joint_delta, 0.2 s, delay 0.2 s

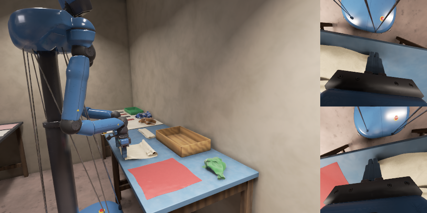R joints -30 -23 108 0 -85 29, 257 -111 36, 0 0 -100, -3 100 0, 2. L joints -36 -23 108 0 -86 39, 247 93 37, 0 0 -100, -5 100 0, 2. Torso joints 786. Base. Camera 83 -1223 541, 36 92 -17, 93 -37 -4

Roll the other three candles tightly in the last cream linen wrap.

R519515558499427478501 L527514559500425466501 B500500500
